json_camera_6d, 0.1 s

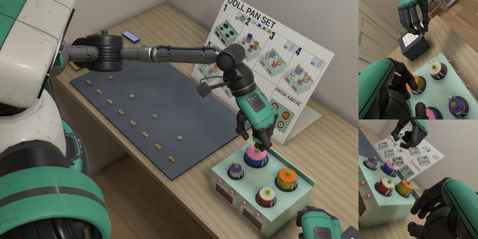R 271 242 1013, 4 25 97, 7 -97 24, 12, tips 15 33 124, 21 60 125, 4 61 125, -12 61 122, -28 63 109. L 177 59 1127, 1 71 71, -65 -53 54, 11, tips 17 -29 106, 17 -66 108, 6 -43 73, -10 -40 65, -22 -39 59. Base. Camera 1029, 0 -70 -71
{"right": {"position": [0.271, 0.242, 1.013], "rotation": [-0.997, -0.059, 0.054, 0.070, -0.967, 0.245], "gripper": 0.012, "thumb": [0.015, 0.033, 0.124], "index": [0.021, 0.060, 0.125], "middle": [0.004, 0.061, 0.125], "ring": [-0.012, 0.061, 0.122], "little": [-0.028, 0.063, 0.109]}, "left": {"position": [0.177, 0.059, 1.127], "rotation": [-0.761, 0.466, -0.451, -0.648, -0.534, 0.543], "gripper": 0.011, "thumb": [0.017, -0.029, 0.106], "index": [0.017, -0.066, 0.108], "middle": [0.006, -0.043, 0.073], "ring": [-0.010, -0.040, 0.065], "little": [-0.022, -0.039, 0.059]}, "base": [0.000, 0.000, 0.000]}

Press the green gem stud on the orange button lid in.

{"right": {"position": [0.271, 0.242, 1.013], "rotation": [-0.997, -0.059, 0.054, 0.070, -0.967, 0.246], "gripper": 0.012, "thumb": [0.015, 0.033, 0.124], "index": [0.021, 0.060, 0.125], "middle": [0.004, 0.061, 0.125], "ring": [-0.013, 0.061, 0.122], "little": [-0.028, 0.063, 0.109]}, "left": {"position": [0.164, 0.054, 1.128], "rotation": [-0.763, 0.458, -0.456, -0.647, -0.536, 0.542], "gripper": 0.013, "thumb": [0.018, -0.027, 0.107], "index": [0.017, -0.067, 0.108], "middle": [0.006, -0.043, 0.074], "ring": [-0.010, -0.040, 0.066], "little": [-0.021, -0.039, 0.059]}, "base": [0.000, 0.000, 0.000]}
